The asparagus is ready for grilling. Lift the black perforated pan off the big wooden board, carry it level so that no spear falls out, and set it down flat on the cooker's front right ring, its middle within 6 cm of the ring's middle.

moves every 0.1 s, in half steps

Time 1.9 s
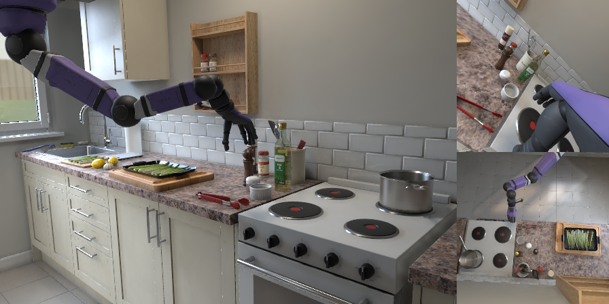C510 R509548577505600500570496572091t515495622i521600620m504601623r488601620l472599600e422518543

R443506560505494466500t500504500m500495500r500496500l500496502
R432508577509494471500t500504500i500497501r500496500
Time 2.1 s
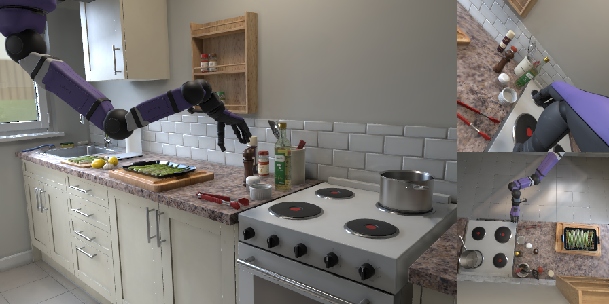C510 R504549584520598502567485573086t515497622i521599620m504597623r488597620l472596601e414528546

R427510587512492477500i500496501
R426512588511490482500i500496501
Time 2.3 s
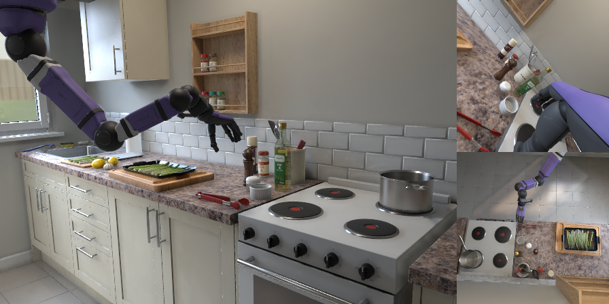C510 R496550593528596506563477574082t515499622i521597621m504595623r488596620l472595602e404537550

R426512588512490487500t500506500i500499500m500498500
R426512588513488491500t500501500m500499500
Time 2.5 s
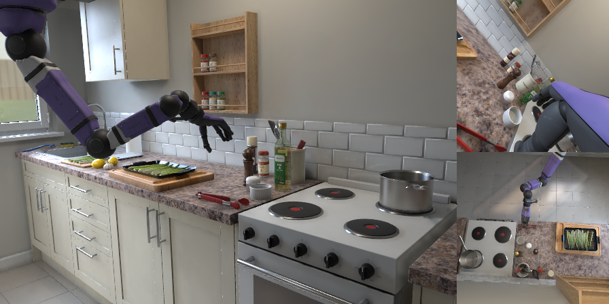C510 R489551602533594511559471575079t515501622i521595621m504595623r488595620l472595602e396543553

R427512587513488494500t500505500i500497501m500499500
R430512587515488495500t500497500i500499500m500501500
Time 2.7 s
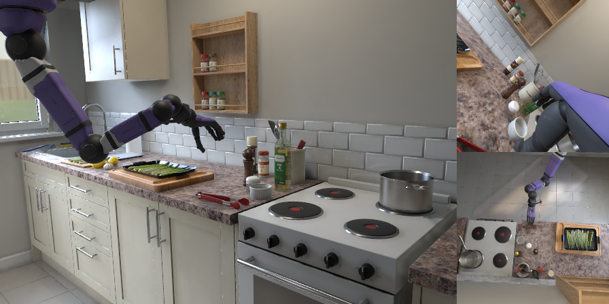C510 R483552609534593515556467576078t515502622i521596621m504594623r488595620l472594602e389547556

R429514586514486498500
R429514586514486498500t500497500
